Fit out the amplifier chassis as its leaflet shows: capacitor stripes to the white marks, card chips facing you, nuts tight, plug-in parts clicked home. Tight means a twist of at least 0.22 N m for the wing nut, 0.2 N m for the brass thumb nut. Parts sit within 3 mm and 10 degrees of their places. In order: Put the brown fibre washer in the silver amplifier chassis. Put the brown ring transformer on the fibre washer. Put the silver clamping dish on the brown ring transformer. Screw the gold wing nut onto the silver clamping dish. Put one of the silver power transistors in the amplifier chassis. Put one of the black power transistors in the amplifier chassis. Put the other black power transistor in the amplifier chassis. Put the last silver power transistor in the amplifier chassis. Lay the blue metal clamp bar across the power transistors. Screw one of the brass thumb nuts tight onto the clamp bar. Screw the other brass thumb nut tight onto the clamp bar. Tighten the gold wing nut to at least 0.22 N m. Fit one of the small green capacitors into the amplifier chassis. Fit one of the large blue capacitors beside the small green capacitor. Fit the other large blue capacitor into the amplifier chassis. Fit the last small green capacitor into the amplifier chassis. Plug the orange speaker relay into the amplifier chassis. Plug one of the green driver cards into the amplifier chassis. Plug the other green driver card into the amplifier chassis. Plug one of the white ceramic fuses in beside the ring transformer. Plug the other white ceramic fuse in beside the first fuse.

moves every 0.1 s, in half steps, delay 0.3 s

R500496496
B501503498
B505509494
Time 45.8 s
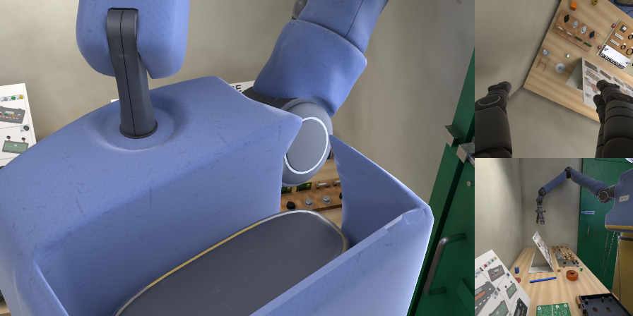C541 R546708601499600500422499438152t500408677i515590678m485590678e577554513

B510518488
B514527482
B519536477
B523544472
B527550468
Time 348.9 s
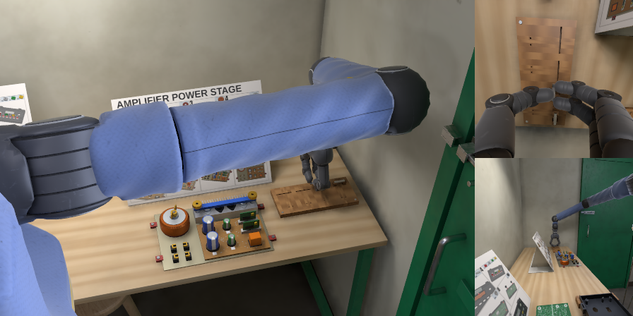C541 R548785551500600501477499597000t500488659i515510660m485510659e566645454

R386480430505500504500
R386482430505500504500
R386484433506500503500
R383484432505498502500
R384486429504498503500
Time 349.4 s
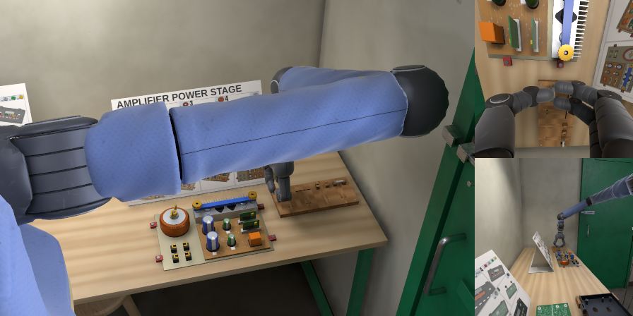C541 R519780534499600507477493597000t500488659i515510660m485510659e569639446

R383488432505500504500
R385492431506500503500
R385494431505500502500
R385500431505498502500
R389510435505498502500e480542550
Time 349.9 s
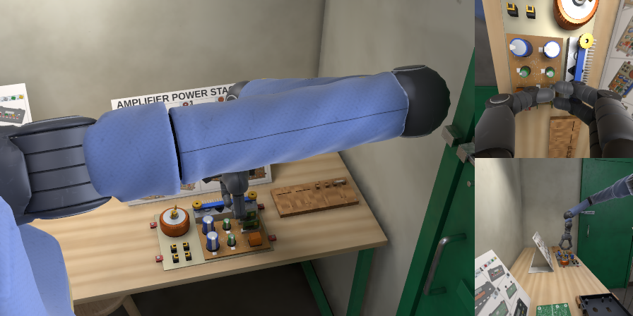C541 R489776517497599513477487596000t500488659i515510660m485510659e568641449

R411530446504500503500e477540549
R434542463504500503500
R464546476
R489538488
R497522495
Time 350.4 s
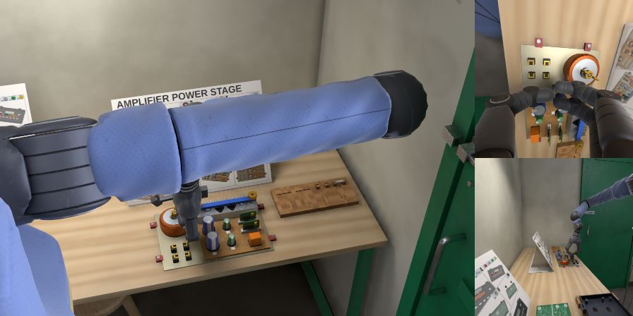C541 R462780502496598518477482596000t500488659i515510660m485510659e562652462

hold
hold
hold
R500502500
R500506500500502500500
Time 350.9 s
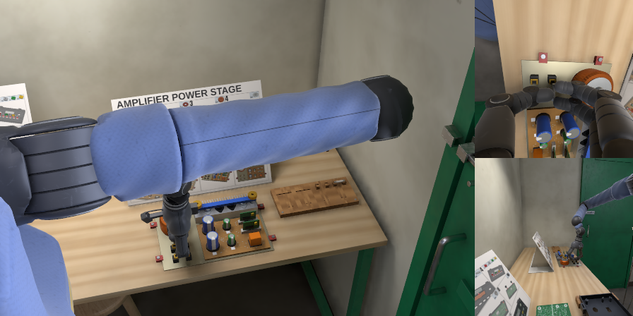C541 R460787500495598518477481595000t500488659i515510660m485510659e561655463

R499508498
R499506498
R498506496
R498506496
R496504497
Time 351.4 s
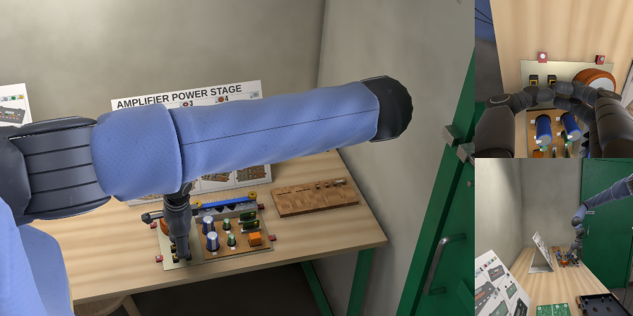C541 R460789500495598518477482596000t500488659i515510660m485510659e561656464

R495500498
hold
R495500498
R496500497
hold
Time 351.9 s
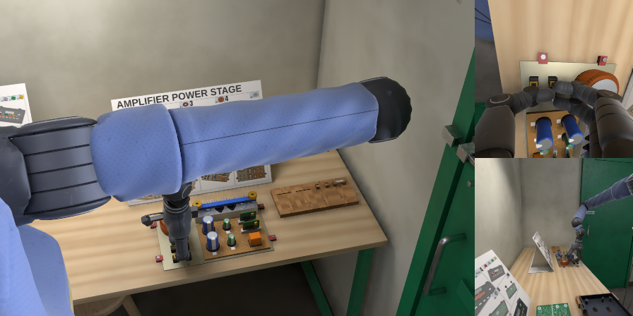C541 R459791500495598518477481596000t500488658i515510660m485510660e560657464

hold
Rt500502499i500498499m500499500
R497500499500502500500t500500501i500499500m500499500
Rt500498500i500502500m500502500
hold
R496492497500498500500
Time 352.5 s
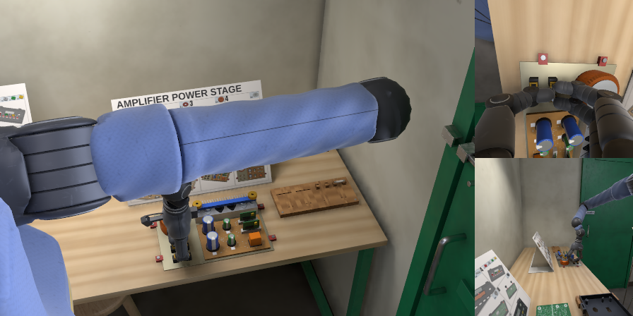C541 R459791500495598518478481596000t500488659i515510660m485510660e560657464

R498484496500496500500
R501484493
R502490487
R502500487i500501500
R501508493
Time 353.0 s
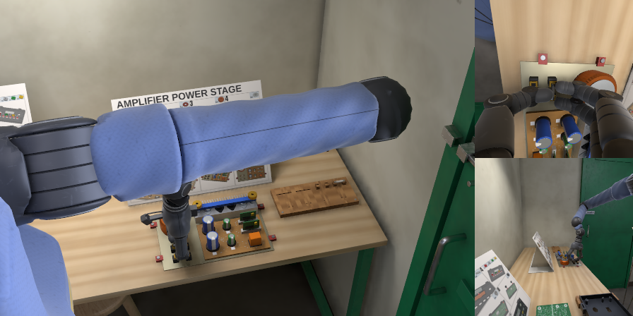C541 R459789500495598518476482595003t500487658i515512660m485512660e561656463

R499510498t500499500
R497510499
Ri500501501m500501501
R499504498i500502502m500502502
Ri500502503m500502503
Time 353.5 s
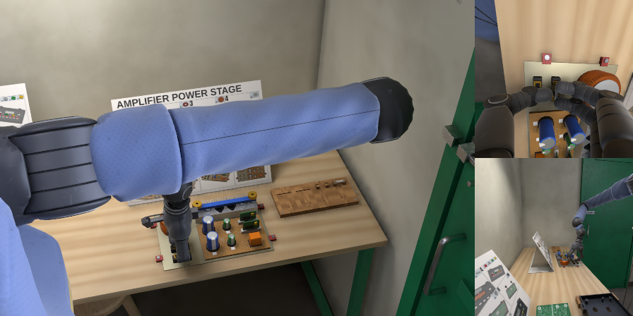C541 R460791498495598518476482595003t500486658i515511658m485511658e561656463

Rm500503503
hold
Ri500503503m500503503
R498500501t500498500i500505503m500506503
R498488501i500506503
R500470500m500507503
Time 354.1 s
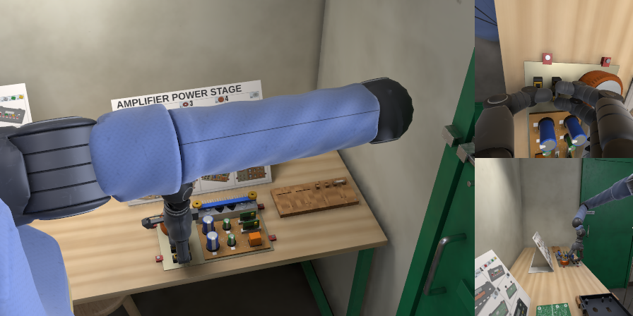C541 R460791498495598518476482595003t500486658i515511659m485511659e561656463

R510448506i500503501m500503501
R527434512i500499499m500499499
R556436531497500499500
R585450547495500498500m500498499
R606468560495500498500i500499499
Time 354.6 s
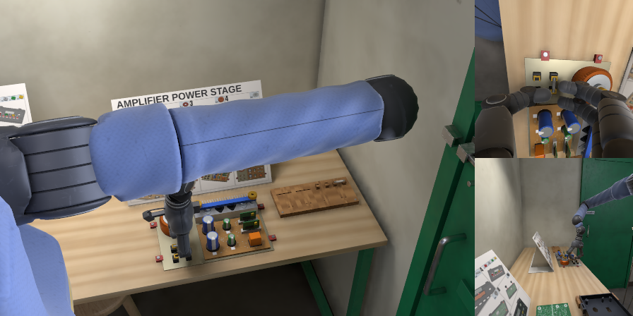C541 R463782500495598518476481595010t500484658i515516662m485517662e563651459

R613480564495500498500m500499499
R615488564495500498500
R615492564495500498500
R614496563495500498500
R614498563495500498500
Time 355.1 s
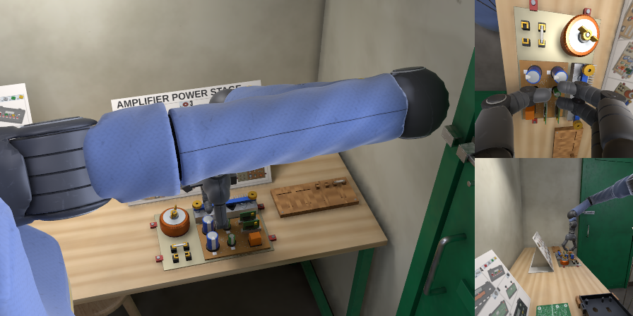C541 R489775515496599513476486596009t500484658i515515660m485515660e569639445

R612500562495500496500
R613504561495502496500
R614504563496500497500
R614506563496500497500
R612506562495500496500
